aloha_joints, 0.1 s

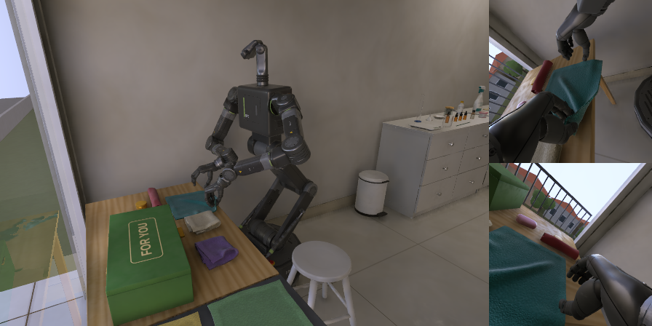R joints 27 15 -76 106 -32 -104 91, 389 -46 761, 34 -14 -93, 85 -38 36, 43, tips 15 18 125, 21 76 125, 4 76 125, -13 77 122, -28 79 109. L joints 58 52 -90 102 73 -32 -17, 406 154 740, 0 0 -100, -43 90 0, 0, tips 17 -44 123, 22 -58 126, 4 -53 124, -13 -51 122, -27 -53 110. Torso joints 298. Base. Camera 1001 1274 1419, -53 -77 -35, -82 57 -1
[1.013, 0.914, -1.579, 1.775, 1.280, -0.557, -0.297, 0.00, 0.017, -0.044, 0.123, 0.022, -0.058, 0.126, 0.004, -0.053, 0.124, -0.013, -0.051, 0.122, -0.027, -0.053, 0.110, 0.465, 0.260, -1.329, 1.848, -0.551, -1.808, 1.586, 0.45, 0.015, 0.018, 0.125, 0.021, 0.076, 0.125, 0.004, 0.076, 0.125, -0.013, 0.077, 0.122, -0.028, 0.079, 0.109, 0.298, 0.000, 0.000, 0.000]

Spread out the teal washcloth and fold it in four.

[1.013, 0.915, -1.579, 1.777, 1.279, -0.558, -0.296, 0.00, 0.019, -0.068, 0.110, 0.020, -0.040, 0.118, 0.005, -0.048, 0.121, -0.013, -0.052, 0.122, -0.027, -0.053, 0.110, 0.357, 0.218, -1.359, 1.848, -0.757, -1.853, 1.579, 0.48, 0.015, 0.017, 0.125, 0.021, 0.077, 0.125, 0.004, 0.077, 0.125, -0.013, 0.077, 0.122, -0.028, 0.079, 0.109, 0.297, 0.000, 0.000, 0.000]
